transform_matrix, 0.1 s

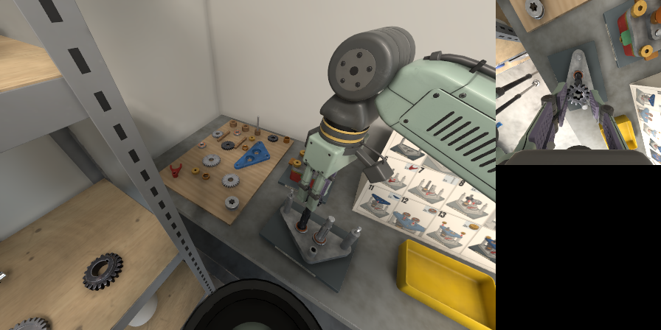R 482 -125 182, 0 0 -100, 60 -80 0, 37. Base. Head 3 44. Camera 238 4 491, 72 4 -69, 5 -100 0
matrix: 0.798 0.603 0.004 0.482 0.603 -0.798 -0.003 -0.125 0.002 0.005 -1.000 0.182; gripper: 0.037
base: 0.000 0.000 0.000
head: 0.054 0.766

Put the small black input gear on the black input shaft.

matrix: 0.798 0.602 0.005 0.483 0.602 -0.798 -0.002 -0.125 0.002 0.004 -1.000 0.179; gripper: 0.029
